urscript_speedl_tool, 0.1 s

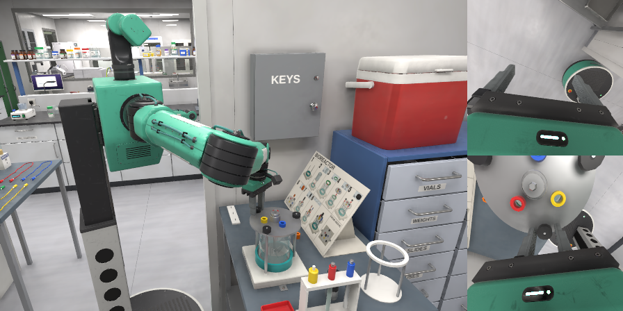R 72 529 890, 1 100 0, -66 0 -75, 35. L -284 606 1827, 0 100 0, 44 0 -90, 110. Base. Camera 736, -1 35 94, 100 2 0

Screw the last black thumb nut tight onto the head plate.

speedl(in_tool([0.000, 0.000, 0.000, 0.01, 0.00, -1.96]), a=5) # right
rq_move(175) # right
speedl(in_tool([0.000, 0.000, 0.000, 0.00, 0.00, 0.00]), a=5) # left
rq_move(0) # left
set_base([0.000, 0.000, 0.00])
